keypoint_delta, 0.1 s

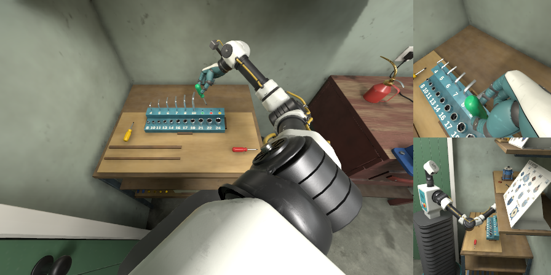R -28 455 583, -45 74 -50, -49 27 83, 10, tips 15 30 124, 15 65 125, 6 45 63, -10 42 56, -22 42 51. Base. Head -43 55. Camera 658, 0 82 57, 100 0 0

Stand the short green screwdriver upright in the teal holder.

R517514515469474496478470479t501510498i501491498r500500500l500500500 B500500500 E500499
